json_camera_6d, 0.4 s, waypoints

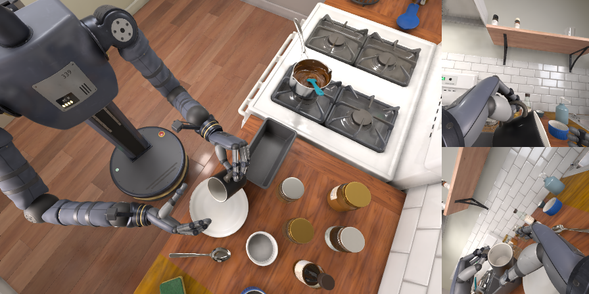R -74 160 592, 81 -58 10, 57 76 -32, 96, tips 15 -12 123, 21 106 124, 4 106 125, -13 107 122, -28 104 102. L 42 79 566, 24 97 -2, -72 19 67, 0, tips 14 -43 121, 21 -48 125, 6 -48 124, -11 -43 120, -28 -49 109. Camera 754, -2 -38 -93
{"right": {"position": [-0.074, 0.160, 0.592], "rotation": [-0.109, -0.312, -0.944, 0.573, 0.756, -0.316], "gripper": 0.096, "thumb": [0.015, -0.012, 0.123], "index": [0.021, 0.106, 0.124], "middle": [0.004, 0.106, 0.125], "ring": [-0.013, 0.107, 0.122], "little": [-0.028, 0.104, 0.102]}, "left": {"position": [0.042, 0.079, 0.566], "rotation": [-0.653, 0.149, -0.743, -0.717, 0.194, 0.669], "gripper": 0.000, "thumb": [0.014, -0.043, 0.121], "index": [0.021, -0.048, 0.125], "middle": [0.006, -0.048, 0.124], "ring": [-0.011, -0.043, 0.120], "little": [-0.028, -0.049, 0.109]}}

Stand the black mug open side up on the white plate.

{"right": {"position": [-0.020, 0.131, 0.602], "rotation": [-0.192, -0.248, -0.950, 0.607, 0.730, -0.314], "gripper": 0.096, "thumb": [0.015, -0.012, 0.123], "index": [0.021, 0.106, 0.124], "middle": [0.004, 0.106, 0.125], "ring": [-0.013, 0.107, 0.122], "little": [-0.028, 0.104, 0.102]}, "left": {"position": [0.042, 0.078, 0.566], "rotation": [-0.651, 0.151, -0.744, -0.719, 0.195, 0.668], "gripper": 0.000, "thumb": [0.020, -0.075, 0.102], "index": [0.018, -0.023, 0.111], "middle": [0.005, -0.039, 0.119], "ring": [-0.012, -0.043, 0.119], "little": [-0.028, -0.049, 0.109]}}
